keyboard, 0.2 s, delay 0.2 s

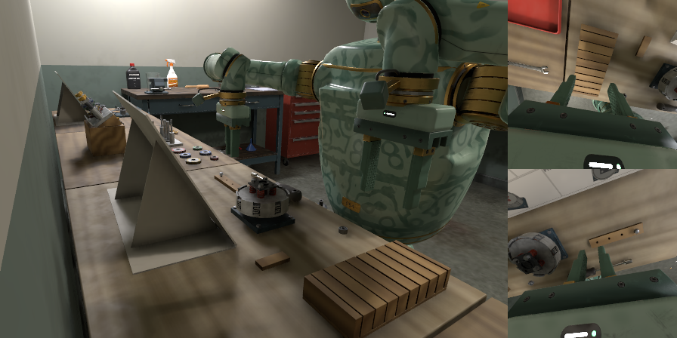R -51 222 825, 0 100 -1, -43 1 90, 22. L 189 164 420, -1 100 0, -52 0 86, 60. Base. Camera 342, 1 31 95, 100 -2 0

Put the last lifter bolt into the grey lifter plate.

R> a13 f13 w36 i1 q21
